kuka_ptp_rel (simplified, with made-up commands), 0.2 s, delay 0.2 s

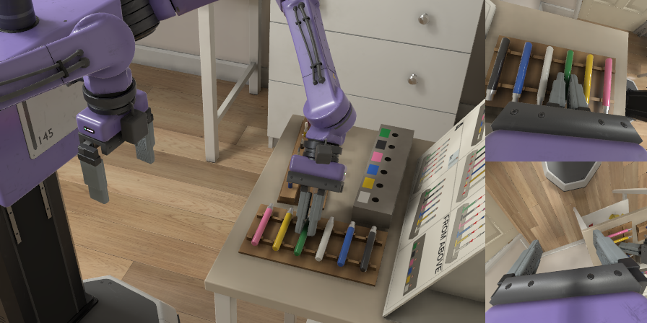R joints 135 43 77 125 94 106 -136, 333 -99 236, 0 0 -100, 0 100 0, 94. L joints 118 47 39 103 -23 -34 122, 523 135 24, 14 -63 -77, -97 -22 0, 11. Torso joints 645. Base. Camera 874 -639 856, -41 66 -63, 85 52 -1

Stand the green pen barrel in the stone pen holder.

R: PTP_REL {A1 -0.06, A2 -0.09, A3 -0.05, A4 -0.13, A5 -0.03, A6 -0.01, A7 -0.07}
L: PTP_REL {A1 4.77, A2 -1.00, A3 -3.17, A4 0.13, A5 -2.59, A6 -3.59, A7 0.01}
L: GRIP(0.0)
